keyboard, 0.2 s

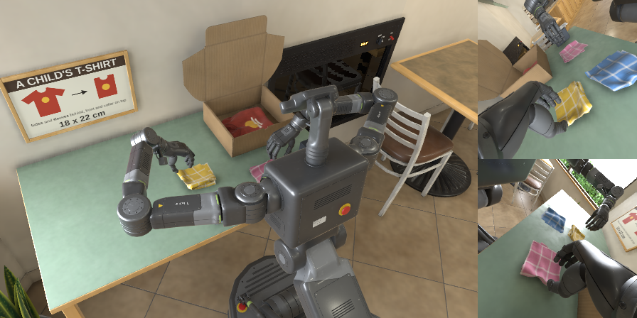R 214 1075 1088, -7 100 -4, -87 -8 -49, 39, tips 15 20 124, 21 74 125, 4 74 125, -13 75 122, -28 76 109. L -167 1073 1010, 8 100 5, -85 10 -52, 38, tips 15 -20 124, 21 -74 125, 4 -74 126, -13 -74 122, -28 -75 110. Base. Camera 1157, 3 71 70, 100 -4 0

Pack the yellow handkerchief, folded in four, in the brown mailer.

R> f4 q1 L> a2 f7 s4 e1
